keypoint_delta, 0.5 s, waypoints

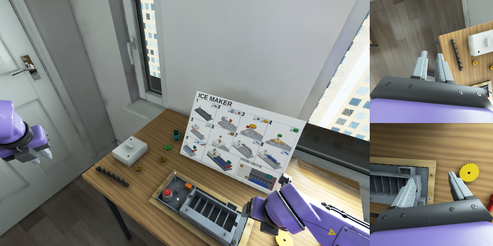R 220 552 234, 3 95 32, 94 8 -33, 71. L -426 410 347, -19 93 32, 85 0 52, 21. Base. Camera 641, 0 63 78, 100 0 0

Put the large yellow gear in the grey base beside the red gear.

R570536471553505513528491463 L500500500 B500500500
